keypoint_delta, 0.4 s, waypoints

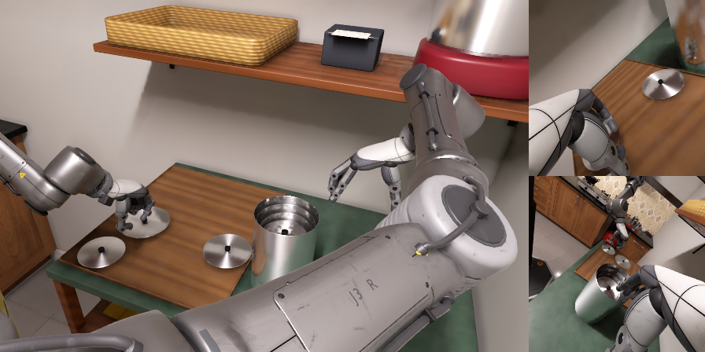R 222 434 619, 0 100 -1, -93 0 38, 104, tips 9 -10 133, 25 113 135, 6 113 135, -12 113 131. L -288 607 734, 2 100 1, -56 2 -83, 12, tips 16 -30 122, 18 -71 123, 7 -47 80, -11 -44 71. Base. Camera 733, 3 52 85, 100 -5 0

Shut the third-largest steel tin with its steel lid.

R500500500496500502504500498t500500500i500499500m501500500r500501500 L389592517502499491492500507t500500500i500500500m500500500r500500499 B500500500
